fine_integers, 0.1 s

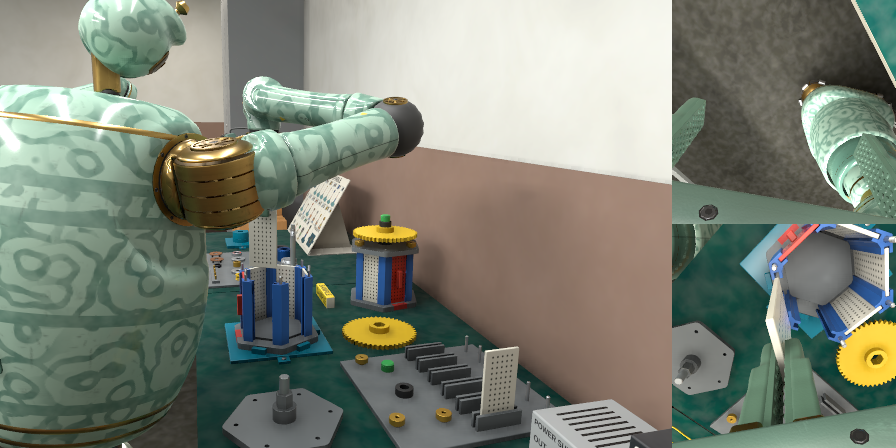R 388 -50 301, 0 0 -100, 95 32 0, 4. L 382 399 323, 0 1 -100, 0 -100 -1, 110. Base. Camera -400 -737 487, 82 54 -20, 55 -83 1
38802,-5024,30078,18318,25492,-33,396,38169,39902,32255,-31329,-8,64,11000,0,0,0

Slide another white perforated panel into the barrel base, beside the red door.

38722,-5054,29635,18321,25495,-36,0,38162,39880,32259,-31330,-8,64,11000,4,2,0
